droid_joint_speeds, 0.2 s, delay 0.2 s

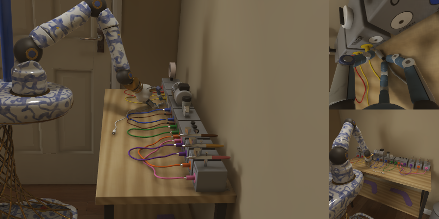R joints -27 51 -20 116 -36 -45 -151, 621 189 18, 64 42 -65, -55 -34 -76, 23, tips 0 -32 146, 10 8 146, -12 7 147. Torso joints 531. Base. Camera 421 -1585 660, 13 93 -35, 99 -11 6

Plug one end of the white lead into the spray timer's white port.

[0.00, 0.01, 0.00, 0.00, 0.01, 0.00, 0.00, 0.78, 0.000, 0.000, 0.000, 0.017, -0.002, 0.003, 0.000, 0.000, 0.000, 0.000, 0.000, 0.000, 0.00]
